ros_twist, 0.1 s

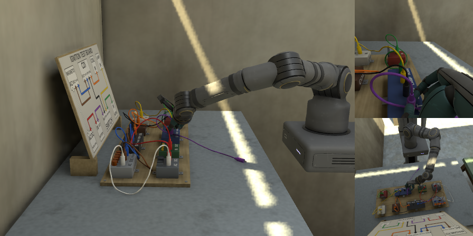R 567 -86 65, 52 -37 -77, -57 -82 1, 3, tips 15 27 91, 16 48 92, 6 37 53. Base. Camera 535 1271 470, 1 -97 -26, -100 -1 1

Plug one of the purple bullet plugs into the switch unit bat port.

twist: {linear: {x: 0.000, y: 0.000, z: 0.000}, angular: {x: 0.00, y: 0.00, z: 0.00}}
gripper: {position: 0.000}
thumb: {thumb_x: 0.000, thumb_y: 0.000, thumb_z: 0.000}
index: {index_x: 0.000, index_y: 0.000, index_z: 0.000}
middle: {middle_x: 0.000, middle_y: 0.000, middle_z: 0.000}
cmd_vel: {linear: {x: 0.000, y: 0.000}, angular: {z: 0.00}}
